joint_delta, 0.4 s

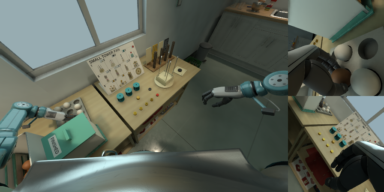R joints 2 104 -26 119 129 -31 -63, 341 -353 253, 3 2 -100, 51 86 3, 25, tips 15 27 125, 21 67 125, 5 67 125. L joints 29 45 -10 36 88 -87 -149, 398 493 48, 35 -7 -93, 20 98 0, 34, tips 15 -22 124, 21 -72 126, 4 -71 125. Torso joints 409. Base. Head -3 55. Camera 110 -4 674, 57 -3 -82, -5 -100 0

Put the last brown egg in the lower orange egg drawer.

R500500500500500500500501t500500499i500500500m500500500 L448535529618523484577485t501489498i500507499m500504499 B500500500
